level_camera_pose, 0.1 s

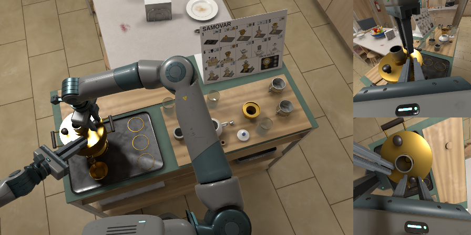R -322 1063 458, 1 100 0, 19 -1 98, 34. L -363 1066 386, 56 43 71, 79 0 -62, 11. Base. Camera 1294, 0 91 41, 100 0 0
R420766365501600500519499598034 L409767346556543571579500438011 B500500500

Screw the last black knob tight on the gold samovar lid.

R419766365500600501458500591034 L409767346555544571579500439000
